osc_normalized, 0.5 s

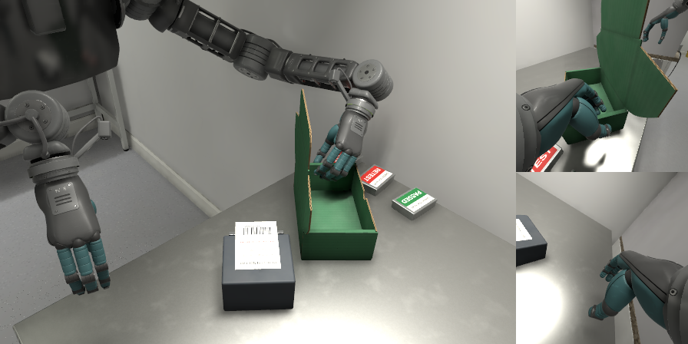R 554 -149 136, 0 0 -100, 97 -26 0, 65, tips 15 7 125, 21 87 126, 4 87 125, -12 87 122. L 547 362 69, -34 -42 -84, -76 65 -1, 28, tips 15 -26 124, 21 -69 125, 4 -70 125, -12 -68 122. Camera 1042 -249 630, -60 53 -60, 65 76 0

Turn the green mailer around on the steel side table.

[0.000, 0.000, 0.000, 0.000, 0.000, 0.000, -0.35, 0.000, 0.000, 0.000, 0.000, 0.000, 0.000, 0.000, 0.000, 0.000, 0.000, 0.000, 0.000, -0.002, -0.002, -0.078, 0.000, 0.000, 0.000, 0.62, 0.002, -0.033, -0.003, 0.000, 0.020, 0.002, 0.000, 0.032, 0.002, 0.000, 0.014, 0.000]
